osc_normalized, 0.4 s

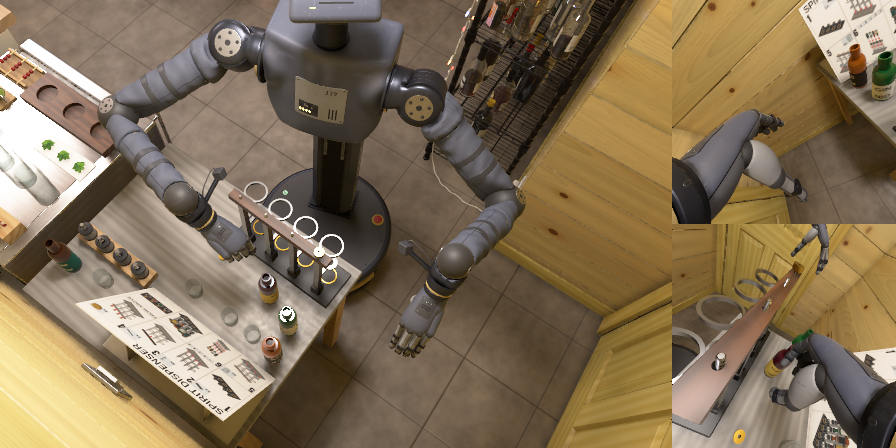R 439 -97 191, -12 8 -99, 33 94 3, 23, tips 15 21 124, 16 73 126, 6 43 74, -10 40 66, -21 39 59. L 520 340 242, 0 0 -100, -97 26 0, 96, tips 15 12 123, 21 -106 124, 4 -106 125, -13 -107 122, -28 -104 102. Base. Camera 885 224 1463, -41 -8 -91, -29 96 4

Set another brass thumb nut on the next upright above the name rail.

[-0.089, -0.369, -0.423, -0.087, -0.124, -0.153, 0.52, 0.000, 0.000, 0.000, 0.000, 0.000, 0.000, 0.000, 0.000, 0.000, 0.000, 0.000, 0.000, 0.000, 0.000, 0.000, 0.000, 0.000, 0.000, 0.000, 0.000, 0.000, -1.00, 0.000, 0.000, 0.000, 0.000, 0.000, 0.000, 0.000, 0.000, 0.000, 0.000, 0.000, 0.000, 0.000, 0.000, 0.000, 0.000, 0.000, 0.000]
